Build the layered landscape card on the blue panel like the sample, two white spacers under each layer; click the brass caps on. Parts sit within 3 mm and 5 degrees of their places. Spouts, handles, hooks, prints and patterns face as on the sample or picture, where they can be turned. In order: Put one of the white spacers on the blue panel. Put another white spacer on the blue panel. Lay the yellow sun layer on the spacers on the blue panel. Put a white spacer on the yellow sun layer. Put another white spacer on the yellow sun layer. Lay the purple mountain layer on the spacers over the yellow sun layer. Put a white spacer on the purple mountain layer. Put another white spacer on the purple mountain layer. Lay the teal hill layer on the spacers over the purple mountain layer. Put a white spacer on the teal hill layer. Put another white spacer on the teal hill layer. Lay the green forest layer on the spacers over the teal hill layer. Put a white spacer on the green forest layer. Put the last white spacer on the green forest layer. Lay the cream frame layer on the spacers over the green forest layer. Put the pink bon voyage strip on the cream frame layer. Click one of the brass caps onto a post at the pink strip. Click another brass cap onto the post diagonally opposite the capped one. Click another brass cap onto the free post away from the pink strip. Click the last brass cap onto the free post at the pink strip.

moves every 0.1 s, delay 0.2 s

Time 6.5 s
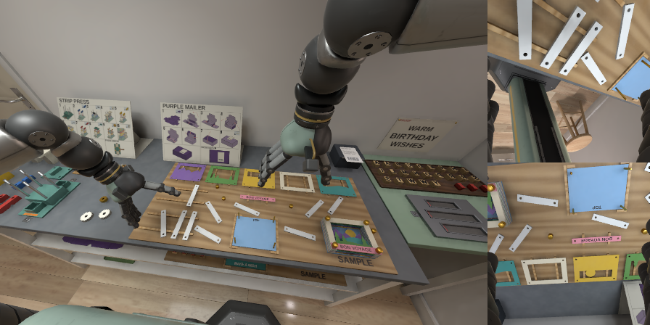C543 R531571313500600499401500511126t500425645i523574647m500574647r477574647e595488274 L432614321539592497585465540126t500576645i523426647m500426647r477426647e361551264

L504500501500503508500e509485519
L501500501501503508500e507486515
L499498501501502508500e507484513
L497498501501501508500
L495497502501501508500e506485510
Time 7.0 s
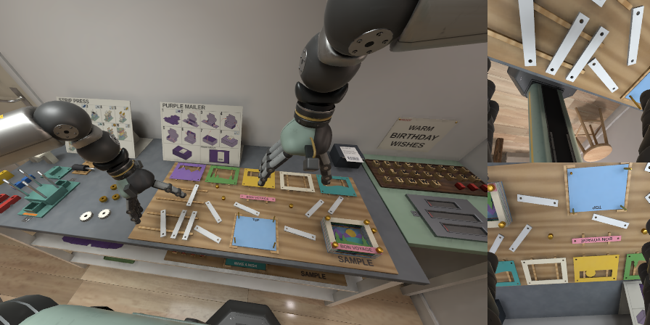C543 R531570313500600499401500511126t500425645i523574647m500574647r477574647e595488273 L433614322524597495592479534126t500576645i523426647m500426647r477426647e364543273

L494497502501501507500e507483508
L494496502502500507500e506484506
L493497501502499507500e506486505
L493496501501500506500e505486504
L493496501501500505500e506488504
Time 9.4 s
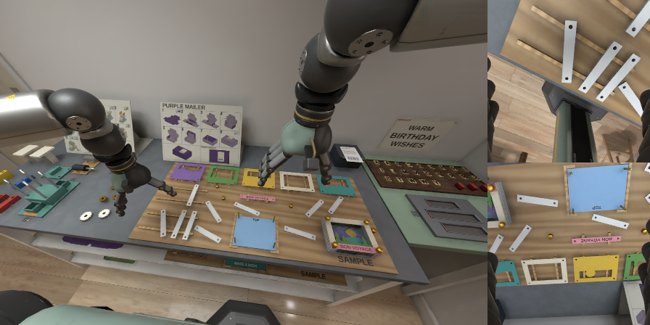C543 R531571314500600499401500511126t500425645i523573647m500573647r477573647e594489275 L424611325500600500594500534126t500575645i523427647m500427647r477427647e369529278

R487527511500492500500t500510500i500490500m500490500r500490500 L500515500t500490500i500510500m500510500r500510500
R487528511500486500500t500510500i500490500m500490500r500490500 L501516499t500490500i500510500m500510500r500510500
R488527511501481501500t500508499i500490499m500490499r500490499e485508516 L501515498500499500500t500492500i500511500m500511500r500511500
R489526510501479501500t500506499i500489499m500489499r500489499 L501514498t500494500i500511500m500511500r500511500
R489525509501478500500t500506500i500489500m500489500r500489500 L501513499t500494500i500511500m500511500r500511500
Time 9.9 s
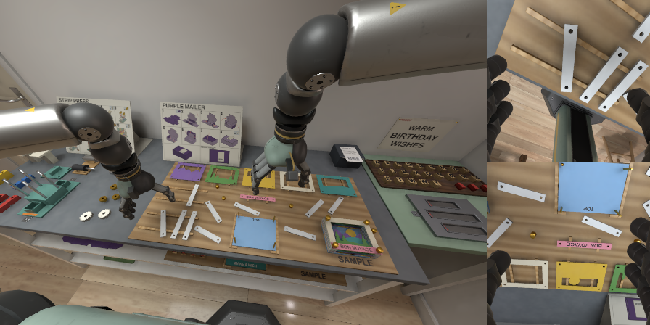C543 R524586320500600499400500491101t500439646i523558647m500558647r477558647e587493284 L424620324500600500594500534101t500561646i523442647m500442647r477442647e370532279

R489524510501479500500t500507500i500489500m500489500r500489500 L500512499t500494500i500511500m500511500r500511500
R489524510500479500500t500508499i500489500m500489500r500489500 L500512499t500492499i500511500m500511500r500511500
R489523510500480500500t500509500i500489500m500489500r500489500 L501511499t500491499i500511500m500511500r500511500
R489523509501480501500t500509500i500489500m500489500r500489500 L501510499t500491500i500512500m500512500r500512500e502501504
R490522508501481501500t500510500i500488500m500488500r500488500 L501510499t500490500i500512500m500512500r500512500e503498504
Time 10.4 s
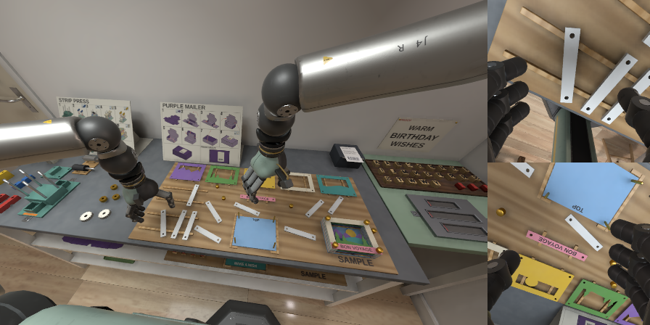C543 R517599326501600499412500452075t500448645i523541646m500541646r477541646e578499292 L424627325500600500594500535075t500552645i523459647m500459647r477459647e370534280

R491521508501482500500t500510500i500488500m500488500r500488500 L501509499t500490500i500512500m500512500r500512500e501501503
R491520507500483500500t500510500i500488500m500488500r500488500 L501508499t500490500i500512500m500512500r500512500
R492519508500484500500t500510500i500488500m500488500r500488500 L500508499t500490500i500512500m500512500r500512500
R493519507500484501500t500511500i500488500m500488500r500488500 L500507499t500489500i500511500m500511500r500511500
R494519506501485501500t500512500i500489500m500489500r500489500e486509507 L501507499t500489500i500506500m500506500r500506500
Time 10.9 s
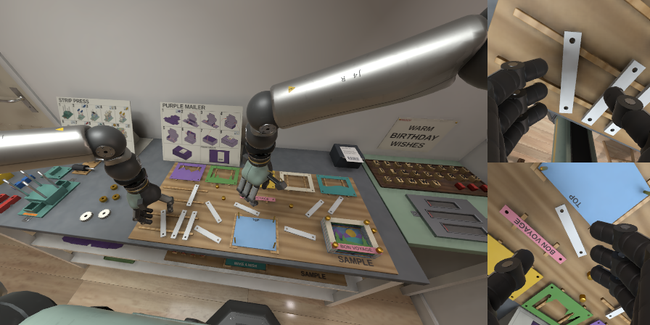C543 R512610331501600499431500428048t500460645i523525647m500525647r477525647e571503297 L424632325500600500594500535048t500540645i523475647m500475647r477475647e370535282

R494518504501486500500t500512500i500495500m500495500r500495500 L501505499t500488500i500504500m500504500r500504500
R494517504501487500500t500513500i500496500m500496500r500496500 L501504498t500488500
R495516503500491500500t500513500 L500504498e500507502
R497516503500496500500t500503499 L500504499t500492497i500505498m500505498r500505498e500507502
R497515502500498501500t500512495i500493497m500493497r500493497 Lt500498500i500500499m500500499r500500499e501504502
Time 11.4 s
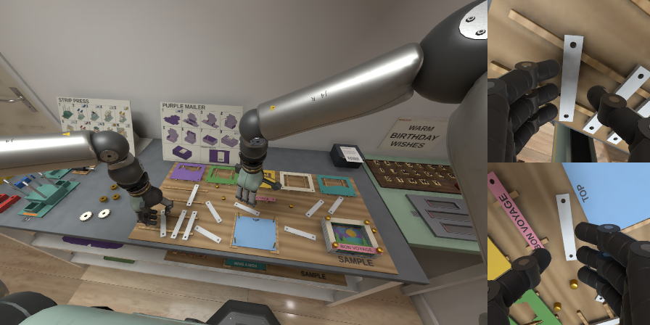C543 R509621335500600500453500412020t500476645i523514647m500514647r477514647e564508301 L424636324500600500594500535023t500524645i523484647m500484647r477484647e370536282

R498514502500498501500t500503500i500499500m500499500r500499500 L501500499t500496500
R499513501t500503501i500501501m500501501r500501501 Lt500494499i500502500m500502500r500502500
R499512500t500498501i500502501m500502501r500502501 Lt500487495i500506498m500506498r500506498
R499511500t500509496i500496498m500496498r500496498 Lt500500501i500499501m500499501r500499501
R499510500501500500500t500501500i500501500m500501500r500501500 L501499499t500503502i500497501m500497501r500497501
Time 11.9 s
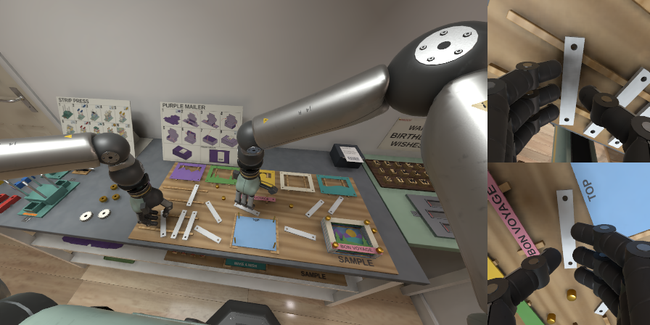C543 R507629336500600499456499410010t500484645i523512647m500512647r477512647e561513304 L424637324500600500594500535014t500517644i523486646m500486646r477486646e370538282

R500509499t500500501
R501508499
R501506500 Lt500501500
R501505499
R501504498
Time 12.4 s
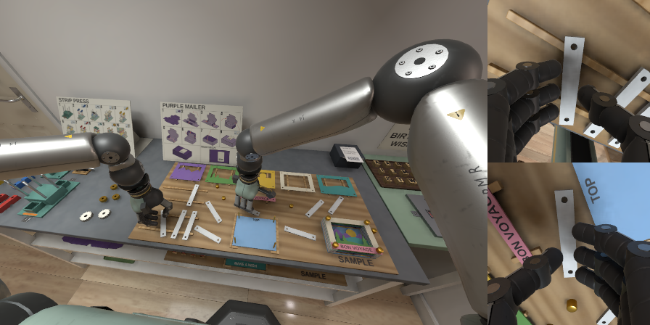C543 R506635337500600500456500410009t500485644i523512646m500512646r477512646e559517306 L424637324500600500594500535015t500517645i523485646m500485646r477485646e370538283

R501502499
R501501499
hold
hold
hold
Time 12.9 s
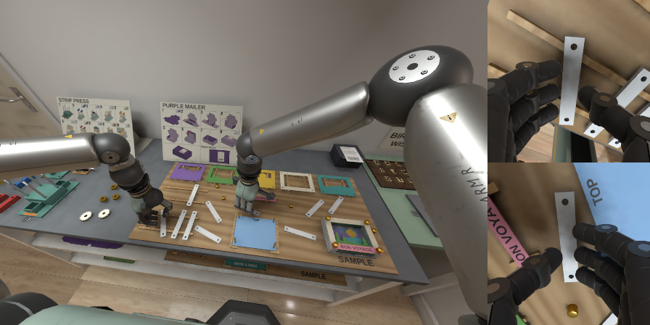C543 R507636337500600500456500410010t500485645i523513646m500513647r477513647e559519306 L424637324500600500594500535016t500518645i523484647m500484647r477484647e370538283

hold
hold
R501498498
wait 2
R501499499
hold
R501500499
R500507500
R500513500500501500500
R500511500
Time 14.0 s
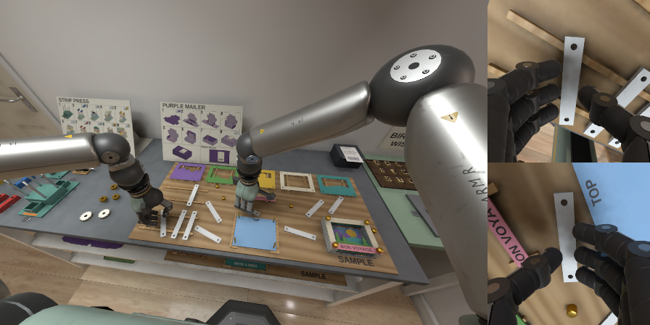C543 R507637337500600500456500410010t500485645i523513646m500513647r477513647e559520307 L424637324500600500594500535016t500518645i523484647m500484647r477484647e370538283

R500506499
R501503499
hold
R501500499
hold
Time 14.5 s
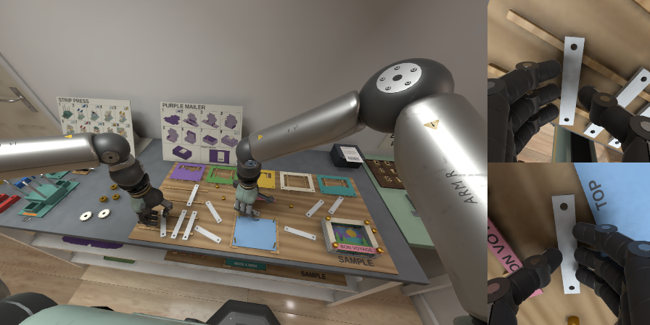C543 R507641337500600500455500411010t500485645i523513647m500513647r477513647e558522308 L424637324500600500594500535016t500518645i523484647m500484647r477484647e370538282

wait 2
R500500499t500503500i500497500m500497500r500497500
R500501499t500505500i500495500m500495500r500495500
hold
Rt500505500i500495500m500495500r500495500
Rt500505500i500495500m500495500r500495500
Rt500501500i500498500m500499500r500499500
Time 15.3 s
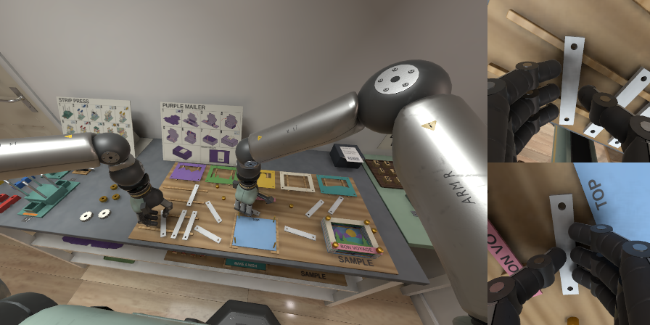C543 R506642337500600500455500411002t500489645i523509647m500509647r477508647e558523308 L424637324500600500594500535016t500518645i523484647m500484647r477484647e370538283

Rt500503498i500499499m500499499r500499499
Rt500506497i500497498m500497498r500497498
Rt500508496i500496498m500496498r500496498
hold
R501498499
R501489499
R502478498
R504467494
R506462490
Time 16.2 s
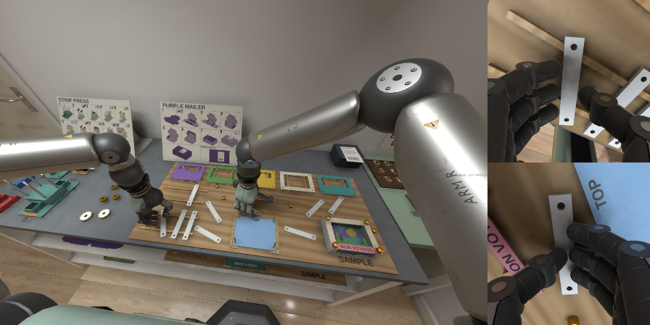C543 R506639337500600500455500411000t500490645i523508647m500508647r477508647e559520307 L424637324500600500594500535016t500518645i523484647m500484647r477484647e370538282

R508468487500504500500
R510477486500510500500
R509485486499518500500
R509490486499524500500
R510494485500526500500
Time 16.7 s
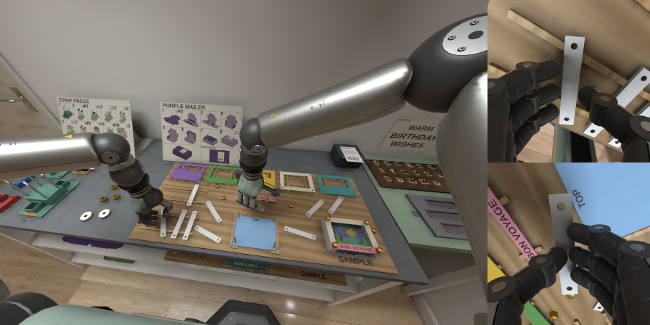C543 R510623331500600500446500416000t500490645i523508647m500508647r477508647e568511302 L424637325500600500594500535016t500518645i523484647m500484647r477484647e370538283

R510495484500527500500e514500498
R510497484500527500500e513500498
R510498484500527500500e513503499
R510500484500528500500e514504500
R510500484500528500500e513505500
